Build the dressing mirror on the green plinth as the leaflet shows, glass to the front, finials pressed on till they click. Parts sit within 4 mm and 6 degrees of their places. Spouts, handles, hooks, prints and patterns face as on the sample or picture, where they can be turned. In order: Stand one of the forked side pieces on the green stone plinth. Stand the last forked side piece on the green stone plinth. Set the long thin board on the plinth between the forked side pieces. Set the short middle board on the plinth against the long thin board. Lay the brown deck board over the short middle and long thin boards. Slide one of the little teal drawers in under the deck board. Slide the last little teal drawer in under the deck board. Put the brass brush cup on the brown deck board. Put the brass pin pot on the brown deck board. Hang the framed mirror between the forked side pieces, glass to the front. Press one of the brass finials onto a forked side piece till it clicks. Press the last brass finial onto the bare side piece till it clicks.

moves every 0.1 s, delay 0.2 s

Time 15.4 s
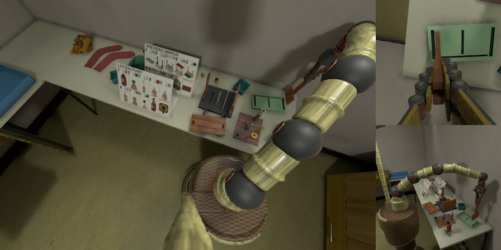C567 R677673396499600499401499515011e608583319 E502567

R497502499
hold
hold
hold
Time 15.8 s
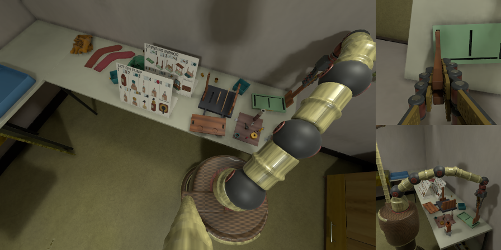C567 R680680396500600499401500515011e610587320 E502567

hold
R497498499
R496497499
R497497499
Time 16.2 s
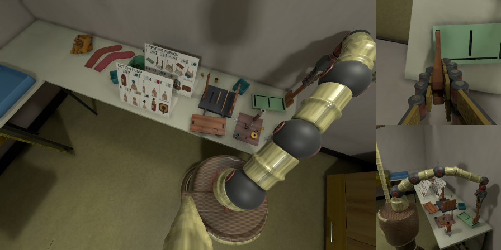C567 R680681396499600499401499515011e610587321 E502567

hold
hold
hold
R499508498
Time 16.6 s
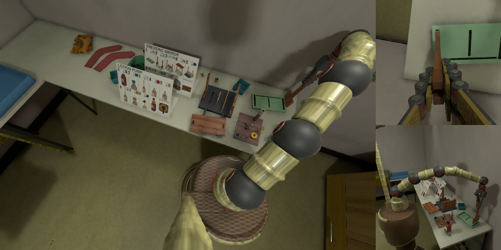C567 R680680396499600499401500515011e610587321 E502567

R499517498
R499518498
R500509499
R499505498
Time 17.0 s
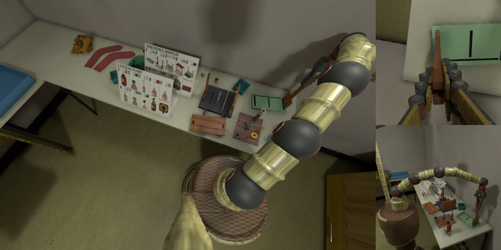C567 R680683396499600499401499515011e611588321 E502567

R498504497
R498504498
R498504499
R498505499
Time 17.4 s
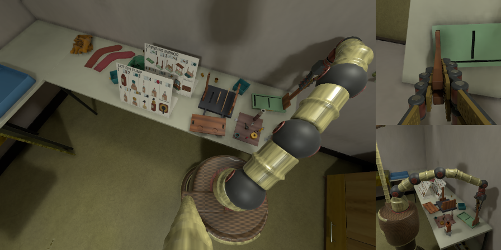C567 R680689396499600499401499515011e611590321 E502567

R498503499
R499501498
hold
hold
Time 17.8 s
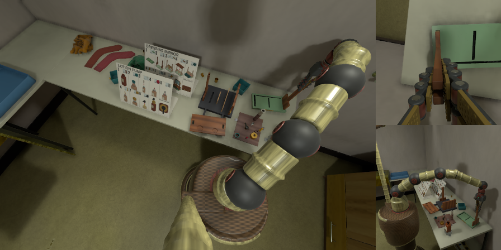C567 R680691396499600499401500515011e611591322 E502567

hold
R498499499500500500512
hold
hold
hold
